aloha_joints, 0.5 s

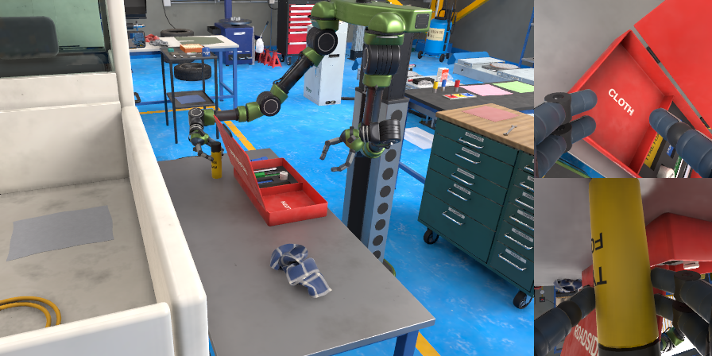R joints 10 35 53 67 -82 161, 638 -119 917, -38 78 -50, -90 -44 0, 37, tips 0 -27 144, 12 28 146, -12 27 146. L joints 66 -14 140 88 -108 98, 361 358 1042, 68 -16 -72, 40 -74 54, 41, tips 0 30 145, 12 -29 147, -12 -29 146. Torso joints 625. Base. Camera 1187 1628 1703, -37 -82 -44, -91 41 2
[1.158, -0.245, 2.444, 1.543, -1.881, 1.705, 0.33, 0.000, 0.030, 0.145, 0.012, -0.029, 0.147, -0.012, -0.029, 0.146, 0.177, 0.608, 0.923, 1.176, -1.425, 2.804, 0.30, 0.000, -0.027, 0.144, 0.012, 0.028, 0.146, -0.012, 0.027, 0.146, 0.625, 0.000, 0.000, 0.000]

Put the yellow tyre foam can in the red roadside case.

[1.160, -0.245, 2.444, 1.544, -1.882, 1.705, 0.33, 0.000, 0.030, 0.145, 0.012, -0.028, 0.146, -0.012, -0.029, 0.146, 0.237, 0.531, 1.202, 1.153, -1.558, 2.846, 0.18, 0.000, -0.001, 0.134, 0.012, 0.006, 0.139, -0.012, 0.005, 0.140, 0.625, 0.000, 0.000, 0.000]
